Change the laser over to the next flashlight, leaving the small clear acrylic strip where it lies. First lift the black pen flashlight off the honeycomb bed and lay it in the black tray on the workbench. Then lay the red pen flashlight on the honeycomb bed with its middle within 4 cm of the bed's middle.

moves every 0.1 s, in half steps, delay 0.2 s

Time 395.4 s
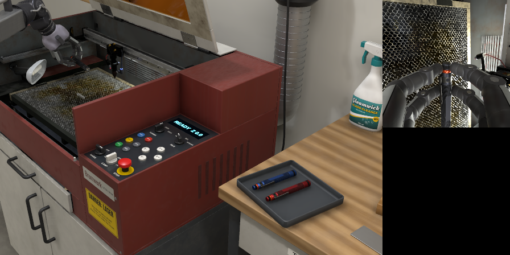C529 R391660671538584540567446551008t518488646i518513647m482514647r482485647e363607622

R500448500e499456499
R500448500e500456500
R500450500e500458500
R500452500e500456500
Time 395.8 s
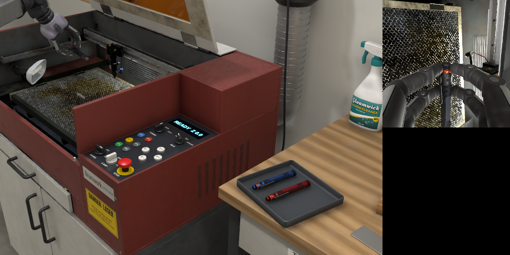C529 R391650671538584540567446551008t518488646i518513647m482514647r482485647e363597622

R500458500e503456503
R500470500e503466503
R500486500e501484501
hold
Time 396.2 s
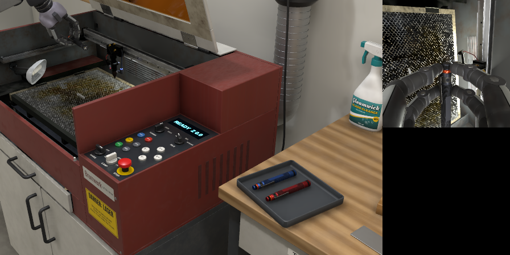C529 R391640671537585539567447552008t518488646i518513647m482514647r482485647e363588623

hold
hold
R507500490500502500500
R518500476500506500500
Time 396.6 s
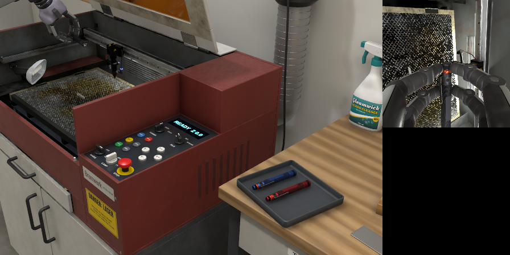C529 R391640671537585539568447552008t518488646i518513647m482514647r482485647e363588623

R531500460500510500500
R544500445500512500500
R558498428500516500500
R569498414499520499500
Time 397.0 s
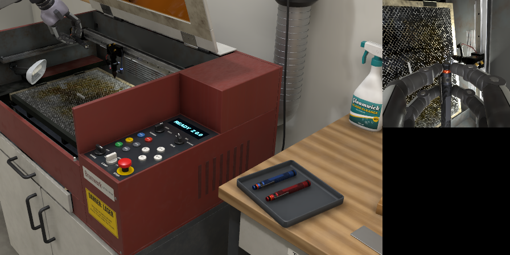C529 R396640664538585537570447548008t518488646i518513647m482514647r482485647e368588616

R576500404499524499500
R576500404500526500500
R581496402501526496500
R581492405501524493500
